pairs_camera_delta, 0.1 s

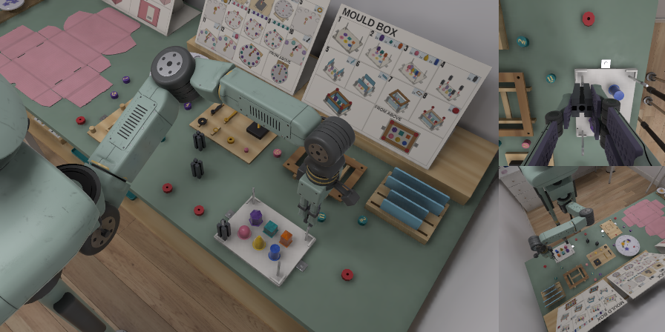R 143 99 945, 0 58 81, -63 63 -45, 23. Base. Camera 987, 0 -58 -81

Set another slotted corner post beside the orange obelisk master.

position x=+0 y=+5 z=+5 rotation rx=-0.1 ry=-0.1 rz=-0.3 grip=-23 | base forward=+0 left=+0 turn_left=+0.0
